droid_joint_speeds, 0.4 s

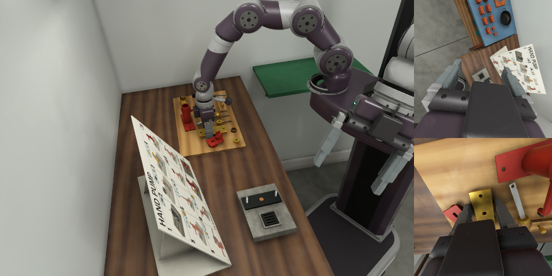R joints 45 39 34 80 0 28 -16, 358 -487 30, 0 0 -100, -48 -88 0, 56. L joints -6 10 -5 103 0 41 36, 518 140 403, 51 -5 -86, 42 -86 29, 94. Torso joints 693. Base. Camera 909 292 815, -43 -62 -66, -77 63 -8

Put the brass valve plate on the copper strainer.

[0.00, 0.01, -0.01, -0.01, 0.00, 0.02, 0.00, 0.64, 0.00, 0.00, 0.00, 0.00, 0.00, 0.00, 0.00, 0.00, 0.000, 0.000, 0.000, 0.000]
